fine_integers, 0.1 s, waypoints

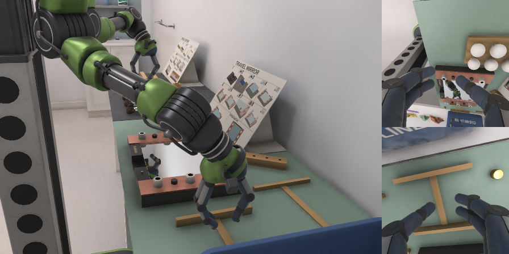R 310 -422 102, 6 -4 -100, -99 9 -6, 31, tips 0 -25 146, 12 23 147, -12 23 147. L 263 358 219, -15 -40 -91, 98 -14 -10, 33, tips 0 25 145, 12 -24 147, -12 -24 146. Base. Camera 90 -908 505, 27 89 -37, 96 -28 3
30973,-42181,10235,-21078,23080,-1128,3093,0,-2458,14588,1151,2347,14651,-1152,2344,14661,26332,35785,21870,21577,19153,-5689,3256,0,2535,14507,1151,-2438,14676,-1152,-2424,14632,0,0,0

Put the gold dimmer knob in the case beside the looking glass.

23951,-43580,8874,-18394,25515,-743,3127,0,-2463,14584,1152,2386,14645,-1151,2383,14656,26382,35832,21842,21576,19152,-5705,3224,0,2541,14502,1151,-2498,14668,-1151,-2433,14626,0,-43,-2
